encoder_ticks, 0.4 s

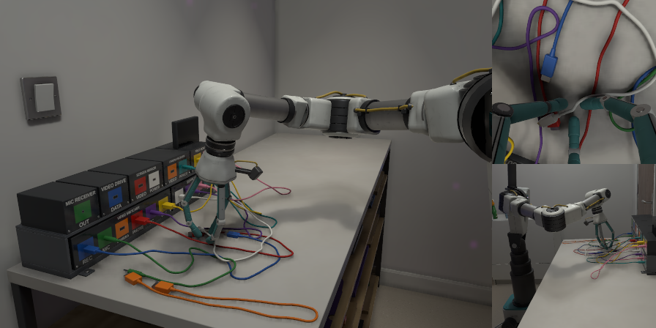R joints 84 45 -71 102 -112 98 154, 593 -173 20, 23 -9 -97, 20 98 -5, 19, tips 0 -16 200, 14 8 200, -14 8 200. Torso joints 247. Base. Camera 199 548 393, 37 -89 -25, -93 -38 -1
3009,2557,1237,3212,778,3159,3805,19,0,-16,200,14,8,200,-14,8,200,247,0,0,2048

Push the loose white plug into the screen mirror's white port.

3017,2540,1236,3128,818,3178,3843,19,0,-16,200,14,8,200,-14,8,200,247,0,0,2048
